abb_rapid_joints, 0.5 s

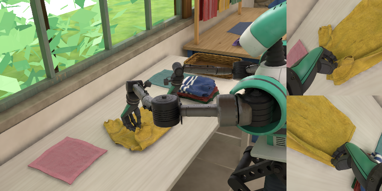R joints 63 34 -55 84 55 -94 44, 531 -166 39, -50 5 -86, 86 -9 -50, 0, tips 16 44 122, 19 60 126, 3 56 125, -12 52 122, -28 54 109. L joints 93 27 -94 68 82 -73 36, 594 118 70, -43 5 -90, -90 10 43, 0, tips 17 -46 121, 22 -60 126, 4 -56 125, -12 -53 122, -28 -54 109. Torso joints 238. Base. Camera -167 1159 880, 51 -73 -45, -84 -54 -7
T_ROB_R: MoveAbsJ [62.8,34.1,-55.3,84.1,55.1,-94.3,44.2], vmax, fine, tool0;
T_ROB_R: g_MoveTo 0.0;
T_ROB_R: Set_thumb [16.3,44.1,121.9];
T_ROB_R: Set_index [19.4,59.6,125.7];
T_ROB_R: Set_middle [3.2,56.4,124.8];
T_ROB_R: Set_ring [-12.2,52.2,121.9];
T_ROB_R: Set_little [-27.8,53.7,109.3];
T_ROB_L: MoveAbsJ [93.1,26.7,-94.1,67.6,81.9,-73.3,36.2], vmax, fine, tool0;
T_ROB_L: g_MoveTo 0.0;
T_ROB_L: Set_thumb [16.8,-46.2,121.4];
T_ROB_L: Set_index [22.4,-59.9,125.5];
T_ROB_L: Set_middle [3.6,-56.3,124.8];
T_ROB_L: Set_ring [-12.5,-52.9,121.7];
T_ROB_L: Set_little [-27.5,-54.5,109.2];
Set_torso [238.0];
Set_base [0.0,0.0,0.0];

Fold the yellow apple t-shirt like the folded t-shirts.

T_ROB_R: MoveAbsJ [67.3,25.6,-55.9,64.8,59.5,-98.7,35.9], vmax, fine, tool0;
T_ROB_R: Set_thumb [18.3,66.0,111.0];
T_ROB_R: Set_index [19.6,42.7,118.7];
T_ROB_R: Set_middle [4.5,49.1,121.0];
T_ROB_R: Set_ring [-12.2,51.2,121.9];
T_ROB_R: Set_little [-27.8,54.3,109.3];
T_ROB_L: MoveAbsJ [88.3,9.5,-92.2,34.3,87.2,-77.0,19.2], vmax, fine, tool0;
T_ROB_L: Set_thumb [18.4,-66.1,111.3];
T_ROB_L: Set_index [20.5,-43.5,118.7];
T_ROB_L: Set_middle [4.6,-49.3,121.8];
T_ROB_L: Set_ring [-12.5,-52.8,121.7];
T_ROB_L: Set_little [-27.5,-54.5,109.3];
Set_base [0.0,-0.1,0.0];
